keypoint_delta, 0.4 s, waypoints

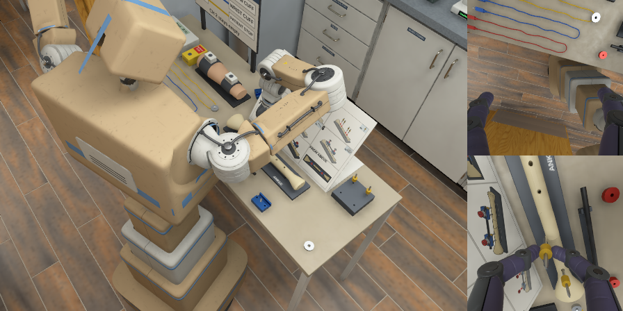R 113 1093 861, -1 100 0, -95 -1 -32, 10, tips 0 -13 146, 0 14 146. L -311 888 1073, 0 100 0, 82 0 -57, 126, tips 0 75 146, 0 -74 147. Base. Camera 1215, 0 82 57, 100 0 0

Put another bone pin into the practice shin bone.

R460500532489499499509499504t500512495i500482492 L499501500 B500500500
